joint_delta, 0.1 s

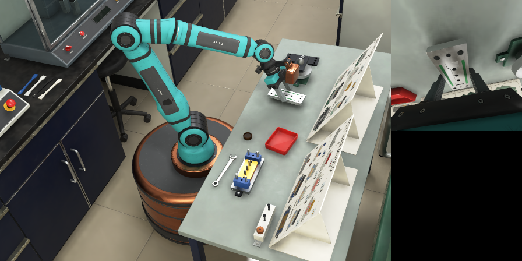R joints -43 -23 136 -22 44 46, 410 249 33, 47 8 -88, -17 98 0, 56. Camera 1250 -1071 1370, -53 49 -69, 75 64 -13

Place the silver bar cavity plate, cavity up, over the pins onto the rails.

R551476485491548533485
